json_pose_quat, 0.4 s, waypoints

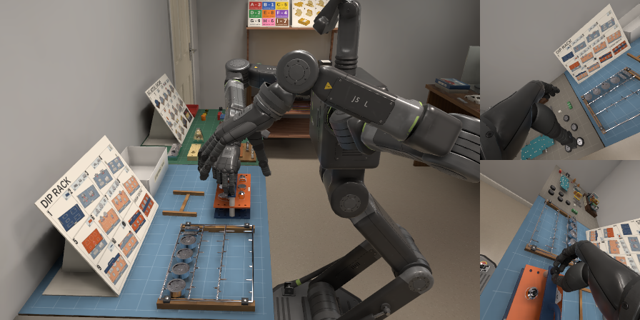R 340 78 108, 0 -1 -100, 25 97 0, 11, tips 16 33 125, 24 61 126, 7 57 125, -10 42 62, -21 41 56. L 305 473 370, 0 0 -100, -100 0 0, 96, tips 15 12 123, 21 -106 124, 4 -106 125, -13 -107 122, -28 -104 102. Base. Camera 274 1121 687, 3 -91 -42, -100 -4 0
{"right": {"position": [0.340, 0.078, 0.108], "rotation": [0.002, 0.124, 0.992, -0.002], "gripper": 0.011, "thumb": [0.016, 0.033, 0.125], "index": [0.024, 0.061, 0.126], "middle": [0.007, 0.057, 0.125], "ring": [-0.010, 0.042, 0.062], "little": [-0.021, 0.041, 0.056]}, "left": {"position": [0.305, 0.473, 0.370], "rotation": [0.001, -0.708, 0.707, -0.002], "gripper": 0.096, "thumb": [0.015, 0.012, 0.123], "index": [0.021, -0.106, 0.124], "middle": [0.004, -0.106, 0.125], "ring": [-0.013, -0.107, 0.122], "little": [-0.028, -0.104, 0.102]}, "base": [0.000, 0.000, 0.000]}

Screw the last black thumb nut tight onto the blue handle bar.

{"right": {"gripper": 0.000, "thumb": [0.021, 0.032, 0.124], "index": [0.020, 0.063, 0.125], "middle": [0.002, 0.055, 0.125], "little": [-0.021, 0.041, 0.055]}, "left": {"position": [0.304, 0.473, 0.370]}}
